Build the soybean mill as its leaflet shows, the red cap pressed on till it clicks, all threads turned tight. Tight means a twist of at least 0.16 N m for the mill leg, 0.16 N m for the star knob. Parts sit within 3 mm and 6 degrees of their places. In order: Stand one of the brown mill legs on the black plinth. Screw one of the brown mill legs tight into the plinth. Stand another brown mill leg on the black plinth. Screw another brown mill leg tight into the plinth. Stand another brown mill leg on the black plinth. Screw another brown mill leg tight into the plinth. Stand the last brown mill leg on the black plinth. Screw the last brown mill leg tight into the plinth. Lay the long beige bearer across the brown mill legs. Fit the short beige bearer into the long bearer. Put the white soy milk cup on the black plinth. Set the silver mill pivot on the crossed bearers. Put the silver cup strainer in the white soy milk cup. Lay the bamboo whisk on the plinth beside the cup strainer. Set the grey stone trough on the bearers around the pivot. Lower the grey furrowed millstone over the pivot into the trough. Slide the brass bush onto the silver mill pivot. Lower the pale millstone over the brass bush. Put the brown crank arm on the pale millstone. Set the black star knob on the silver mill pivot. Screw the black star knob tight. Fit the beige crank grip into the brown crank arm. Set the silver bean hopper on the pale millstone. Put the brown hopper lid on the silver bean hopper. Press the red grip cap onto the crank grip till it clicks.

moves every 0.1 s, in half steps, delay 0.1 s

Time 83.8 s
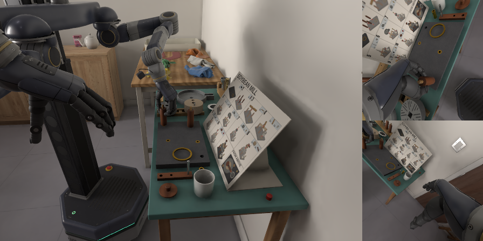C531 R452552328500600500594500534096t515488623i521606624m504606625r487607622l472604602e381550349 L479615464478596517422472556024t515472624i524433625m506432625r490460559l479460553e484533545

L494498501498594501500t502473490r500499499e494506520
L495498502501592502500t502474491i498513497m500515495l500499499
L495500502501592502500m500515494r500499499
L495500502500594500500
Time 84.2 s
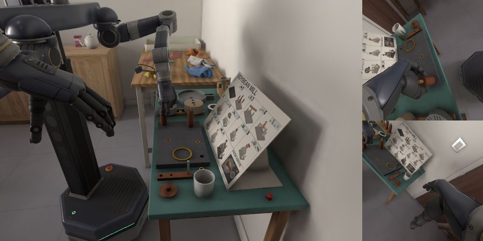C531 R452552328500600500594500534096t515488623i521606624m504606625r487607622l472604602e381550349 L479615464494596527479472594024t514472624i524433625m506432625r490459557l479459552e483533549

L495500504500598500500
L495500504502604499500t503474490m499515494r499499499
L495500504502608499500
L496500506500612500500e512524453
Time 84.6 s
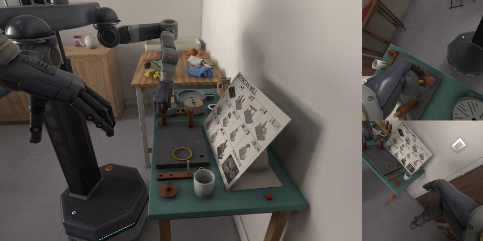C531 R452552328500600500594500534096t515488623i521606624m504606625r487607622l472604602e381550349 L479615464514596524548473584024t514472624i524433625m506432625r490458556l478459551e484543548

L498500505500614500500t503472489i498514496m500516494r500499500
L498500505502614499500t503474490i498513496m500515494e512500442
L499500507501614497500t503472489i498514495
L501500506499614498500e507492447
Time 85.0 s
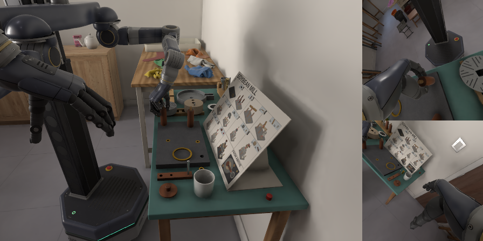C531 R452552328500600500594500534096t515488623i521606624m504606625r487607622l472604602e381550349 L479615464526596505594473519024t514472624i524433625m506432625r490457556l478459551e486547538

L501500506500614500500t503474490i498512496
L502498505501614497500t503472489i498513496e504484455
L502498504499592498500
L501498502499546498500t503474490i498513496
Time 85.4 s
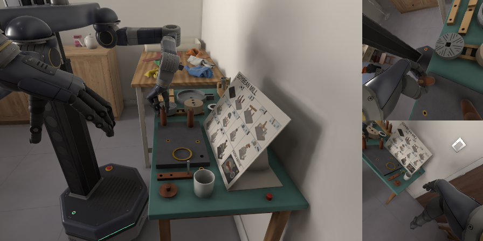C531 R452552328500600500594500534096t515488623i521606624m504606625r487607622l472604602e381550349 L479615464521596483575473440024t514472624i524433625m506432625r490457556l478459551e488545528

hold
hold
hold
L499498503499498498500t502485496i499507498m500508497
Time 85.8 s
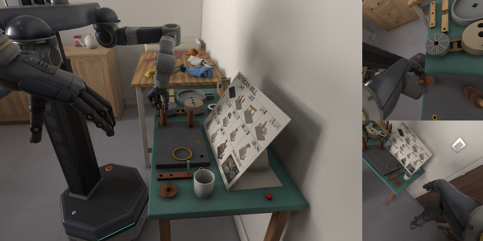C531 R452552328500600500594500534096t515488623i521606624m504606625r487607622l472604602e381550349 L479615464517596479561473426024t514472624i524433625m506432625r490457556l478459551e488544526

L499498503499492498500t500499500i500501500m500501500
L498498501500474500500t500501500i500499500m500499500
L498500501500450500500t500502500i500497500m500497500e500502515
L497500499497422499500t501503500m500497500
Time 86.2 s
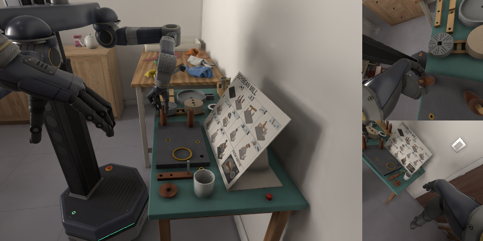C531 R452552328500600500594500534096t515488623i521606624m504606625r487607622l472604602e381550349 L479615464520596482571473435027t514474624i525432625m507431626r490457556l478459551e488545527

L497500499499400498500e497514538
L497500499500390500500i500499500e496510541
L497500499498386501500m500501500
L497498499498386501500e491502554
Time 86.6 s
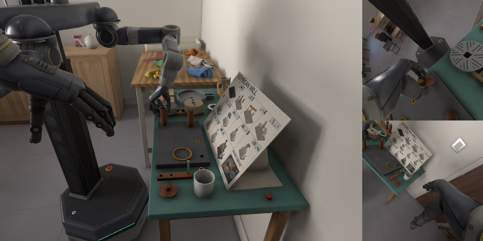C531 R452553328500600500594500534096t515488623i521606624m504606625r487607622l472604602e381550349 L479615464528596501596472502032t515476624i525429625m507428626r490457556l478459551e487546534

L500496500500386500500t500501500i500501500r500501502l500501501
L500500500500388500500i499501500r500503504l501503503e490482546
L500500500499388498500r500502506l501502505
L503498501499392498500r500500504e489470535
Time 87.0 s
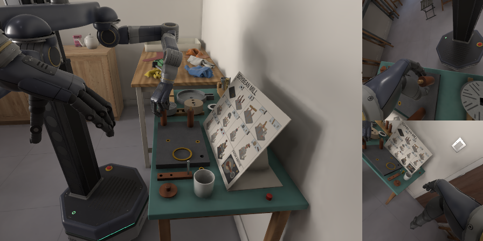C531 R452553328500600500594500534096t515488623i521606624m504606625r487607622l472604602e381550349 L479615464519596520568472568032t515477624i524430625m507429626r490458558l478460552e485545545

L503498501498398501500r500500503l500500503
L501500502498404501500r500500502e494462507
L501500502500408500500r500500502l500500502
L501498502500408500500r500500502e500482496
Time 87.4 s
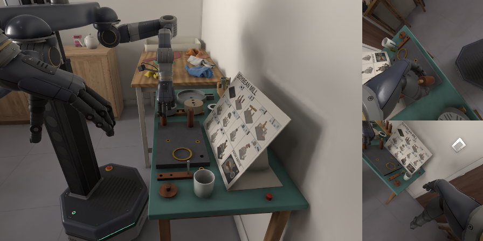C531 R452552328500600500594500534096t515488623i521606624m504606625r487607622l472604602e381550349 L479615464498596528492472596032t514477624i524430625m507429626r490459563l478461557e483537550

L502498504500406500500
L502500504500406500500
L502500504500400500500r500501501l500500501e510498467
L500500504500394500500
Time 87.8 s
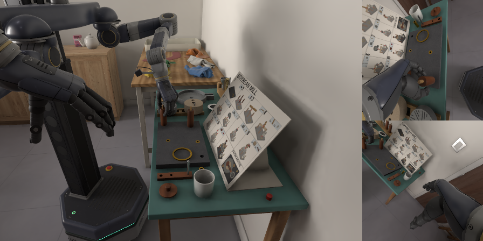C531 R452552328500600500594500534096t515488623i521606624m504606625r487607622l472604602e381550349 L479615464480596520431472567032t514477624i524430625m507429626r490459564l478461558e484535548

L500500504500390500500e513508451
L498500505500388500500
L498498505500386500500e511516445
L498498505500386500500
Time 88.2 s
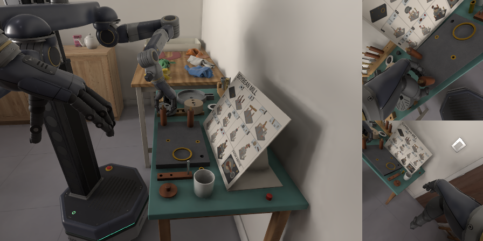C531 R452552328500600500594500534096t515488623i521606624m504606625r487607622l472604602e381550349 L479615464472596498404472493032t514477624i524430625m507429626r490460565l478461559e486537538

L496500506500386500500i500499500e506524454
L495500504500388500500r500500501
L497498503501422502500
L497500503501468502500
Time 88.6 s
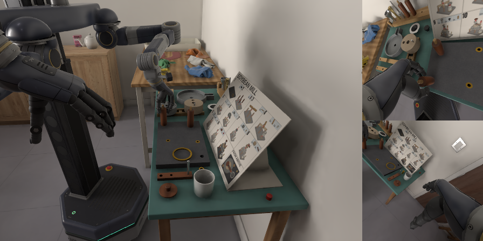C531 R452553328500600500594500534096t515488623i521606624m504606625r487607622l472604602e381550349 L479615464482596479435472430033t514477624i524429625m507429626r490460565l478461559e487542529

hold
hold
L498498501500504500500t501499500i500501500m500502499
L498498501500508500500t501491500i500509500m500506499
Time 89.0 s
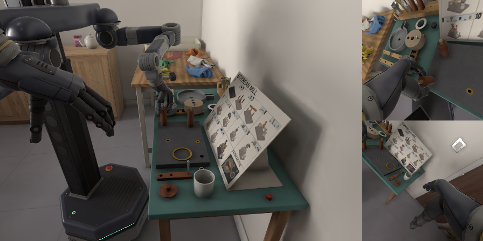C531 R452552328500600500594500534096t515488623i521606624m504606625r487607622l472604602e381550349 L479615464484596477445472421033t514477624i524429625m507429626r490460566l478461559e488543528

L500500500500526500500t500490500i500511500m500505500
L500500500500548500500t500498500i500500499m500501500
L500500500498576501500t501485495i498506497m499508497r500499498l501500499e497480523
L499500498498602501500t504470487i497513495m499515493r500500497l501500497
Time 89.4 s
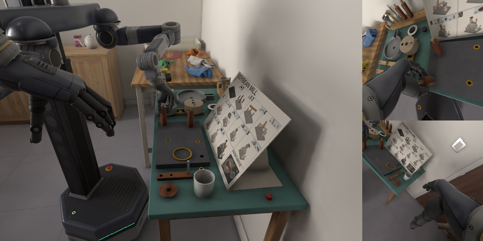C531 R452552328500600500594500534096t515488623i521606624m504606625r487607622l472604602e381550349 L479615464478596483426472439027t515473625i524432626m506431626r490460566l478461559e488542529

L499500498499612498500t504463483i498518494m499519492e493478544
L499498498499614498500r500500497
L499498498498614501500t503463483i498520494m500521491r500500497l501499498e487486554
L497498499499612503500i497519494l501499498
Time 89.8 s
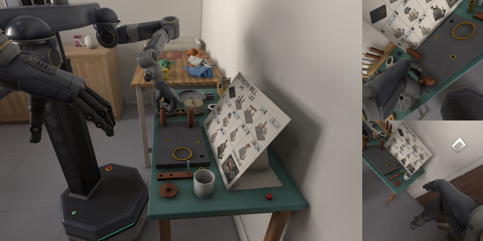C531 R452552328500600500594500534096t515488623i521606624m504606625r487607622l472604602e381550349 L479615464473596505405473515024t516471624i524433624m505432625r490460562l479461556e486538538

L497498499500606500500r500500497l500499498e488494547
L496500500498602501500l500500498e488482533
L496498500499598503500
L496498500501596502500t503463482r500499497l500499498
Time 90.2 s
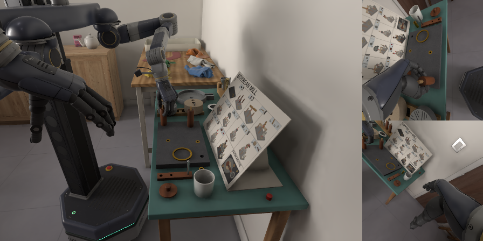C531 R452552328500600500594500534096t515488623i521606624m504606625r487607622l472604602e381550349 L479615464485596523445473579024t516471624i524433625m506432625r490460559l479460554e483535548

L495500502500594500500e499524512
L495498502500594500500
L495498502501596502500r499499499l500499499
L495500502503602501500e508540479
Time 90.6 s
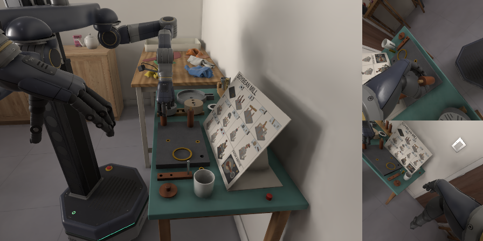C531 R452552328500600500594500534096t515488623i521606624m504606625r487607622l472604602e381550349 L479615464503596527510473596024t516471624i524433625m506432625r490459557l479459552e483539551

L495500504502606499500e512532467
L495500504502610499500t502463482r500499499e513520459
L496500506502614499500
L498500505502614499500e513508444
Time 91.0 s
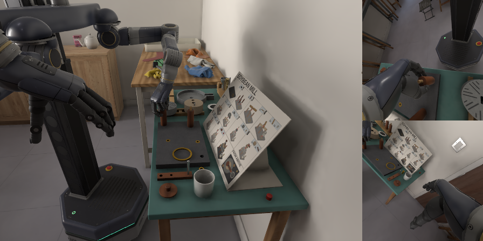C531 R452553328500600500594500534096t515488623i521606624m504606625r487607622l472604602e381550349 L479615464522596516577473558024t516471624i524434625m506432625r490458556l478458551e485546545

L498500505502614499500
L498500505501614497500e508498444
L500500504501614497500e507480447
L500500504501614497500e505472447
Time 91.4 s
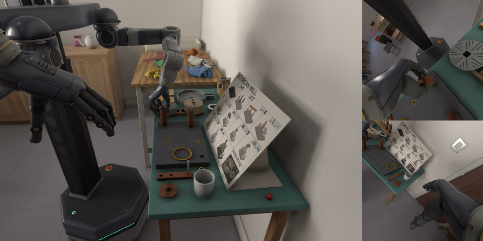C531 R452552328500600500594500534096t515488623i521606624m504606625r487607622l472604602e381550349 L479615464526596494594473479023t515471624i524434625m506432625r490458556l478458551e487548534

L502498504501610497500e502476455
L499498503499576498500
L499498503
L498498501498506496500
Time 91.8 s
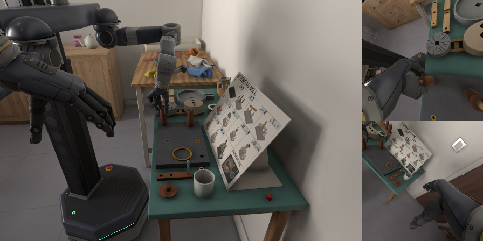C531 R452553328500600500594500534096t515488623i521606624m504606625r487607622l472604602e381550349 L479615464516596479562474426023t515471624i524434625m506432625r490458556l478458551e488543526

hold
Lt502468486i498515495m500519492r500499500
L498498501499498498500t500486496i499506498m500508497
L498498501499494498500t500501500i500499500m500499500r500501500
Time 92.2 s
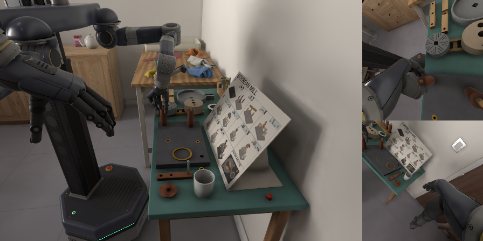C531 R452552328500600500594500534096t515488623i521606624m504606625r487607622l472604602e381550349 L479615464517596479561474426024t515471624i524434625m506432625r490457556l478458551e488543526

L498498501498478496500t500502500i500498500m500498500r500501500
L496500502499456498500t500503500i500497500m500497500e499504513
L496500500497428499500t500503500i499497500m500497500
L500498500499402498500m500499500e499508533
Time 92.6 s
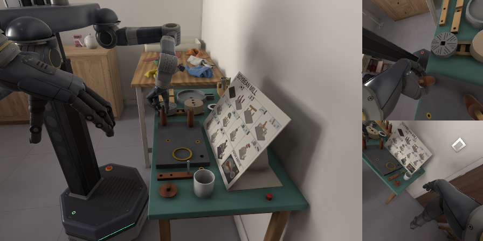C531 R452552328500600500594500534096t515488623i521606624m504606625r487607622l472604602e381550349 L479615464522596484577473443030t515475624i524430625m506429625r490458556l478458551e488544527

L500498500500390500500i499500500
L500500500500386500500t500502500i500502500m500501500r500501502l500501501e495502548
L497500499499386498500i500501500r500501506l501502505
L499498498499388498500l500501503e489490551
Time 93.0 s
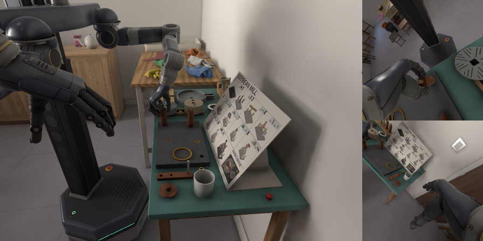C531 R452552328500600500594500534096t515488623i521606624m504606625r487607622l472604602e381550349 L479615464527596503596473509032t515476624i523430625m506429625r490458557l478458551e487545536

L502498499498388501500l500501502
L503498501498386501500r500500502l500500502e487474545
L501500502500392500500r500500502
L501500502500398500500r500500502e491458519
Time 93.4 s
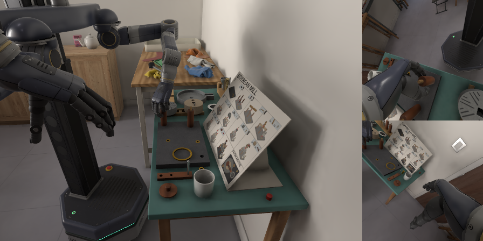C531 R452552328500600500594500534096t515488623i521606624m504606625r487607622l472604602e381550349 L479615464516596523555472579033t515477624i524430625m506429625r490459562l478460555e484542546

L503498501499402498500l500500502
L503498501499406498500e494450496
L501500502498408501500
L499500503498408501500l501501501e502508495
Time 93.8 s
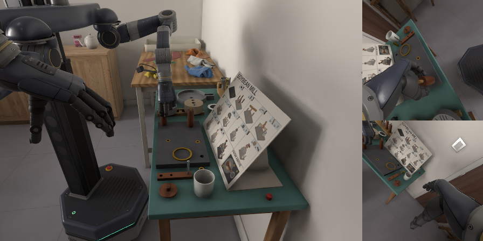C531 R452553328500600500594500534096t515488623i521606624m504606625r487607622l472604602e381550349 L479615464494596527478472594033t515477624i524430625m506429625r490459564l478460558e483532548

L502498504500406500500r500500501e508528492
L502498505500400500500
L502500504500396500500e512504462
L499500503500392500500
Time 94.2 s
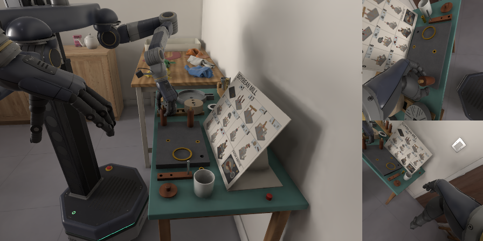C531 R452552328500600500594500534096t515488623i521606624m504606625r487607622l472604602e381550349 L479615465479596518427472563033t515477624i524430625m506429625r490459565l479461559e484533546

L500498504500388500500e513510444
L498498505500386500500r500500501l500500501
L496500506500386500500e509518441
L496502506501386502500
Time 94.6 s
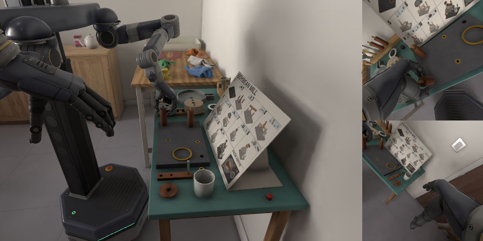C531 R452552328500600500594500534096t515488623i521606624m504606625r487607622l472604602e381550349 L479615464473596496405472488033t515477624i524430625m506429625r490459565l479461559e486536536

L496500506501386502500e504524455
L495500504502412499500
L497498503502458499500
hold
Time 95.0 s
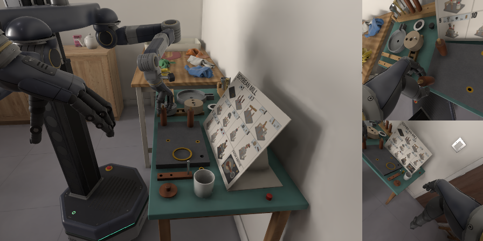C531 R452553328500600500594500534096t515488623i521606624m504606625r487607622l472604602e381550349 L479615464484596478445473421033t515477624i524430625m506429625r490459566l479461560e487540527

L499500503
hold
L498500501498502501500t500493501i500507501m500509500
L498500501498504501500t501497500i500501500m500502499
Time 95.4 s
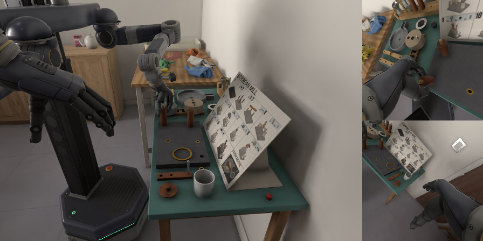C531 R452552328500600500594500534096t515488623i521606624m504606625r487607622l472604602e381550349 L479615464484596478446473421033t515477624i524430625m506429625r490459566l479461560e488541526

L501498502500518500500t502485496i499506498m500507497r500500498l500500498
L500498500500538500500t503473489i498512495m500512493r500500497
L499500498499562498500t504463483i498518494m500518492l501500497e498482516
L501498497497590499500t503465484r500500497l501499497
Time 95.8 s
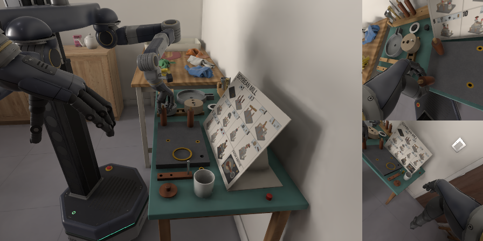C531 R452552328500600500594500534096t515488623i521606624m504606625r487607622l472604602e381550349 L479615464480596482430473434025t516472623i523432624m506432624r490459564l479461558e487540528

L501498497498608501500t503465484i498519494m499520492r500500497e494476546
L501498497498612501500l500500498
L498498496498612501500r500500497l500500498e490484557
L497498497500614500500t503464483l500500498
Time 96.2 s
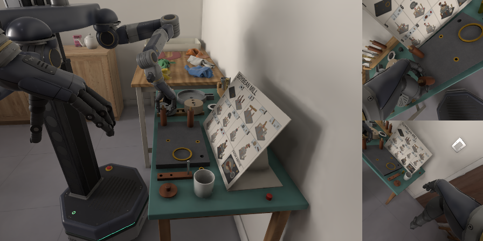C531 R452552328500600500594500534096t515488623i521606624m504606625r487607622l472604602e381550349 L479615464473596501404473504024t516471624i524433624m505432625r490459561l479460555e486535536

L496498500500610500500e488494551
L496498500499604503500r500499497l500499498e487484541
L496500500499600503500t502468486i498516495m501518492l500499498e490488526
L496500502501594502500t502467485
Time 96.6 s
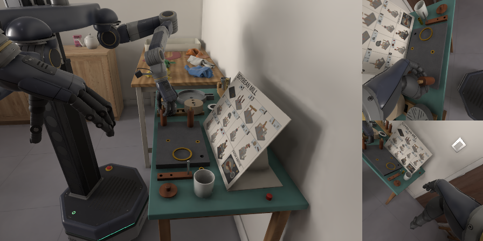C531 R452552328500600500594500534096t515488623i521606624m504606625r487607622l472604602e381550349 L479615464482596521438472573023t516471624i524434624m504433625r490459558l479460553e484532546

L496498502501592502500t500474490i498512497m502514495r499499499l500499499
L496500502500592500500t500475491i497511497l500499499e501530508
L495500502500594500500r499499499
L495500502502598499500r500499499
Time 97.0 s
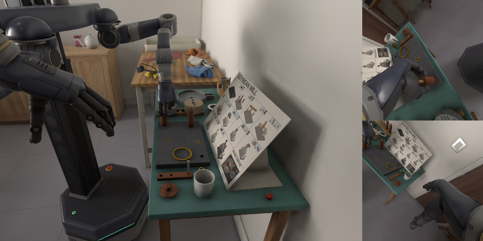C531 R452552328500600500594500534096t515488623i521606624m504606625r487607622l472604602e381550349 L479615464501596527500473596024t515472624i524434625m506432625r490458556l478458551e483536550

L495500504503604501500
L496500506503608501500t501472489i498512496m500515494
L496500506500612500500t502469487i498514496m500517493e512526458
L498500505500614500500t502468487
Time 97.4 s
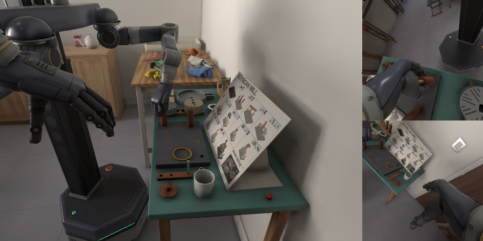C531 R452552328500600500594500534096t515488623i521606624m504606625r487607622l472604602e381550349 L479616464519596519569473568024t515472624i524434625m506432625r490457556l478458551e485546546

L498500505502614499500t503467485i497515495m500518492e512510442
L498500505501614497500t503463483i497517494m499520491
L501500506501614497500e508490444
L500500504501614497500
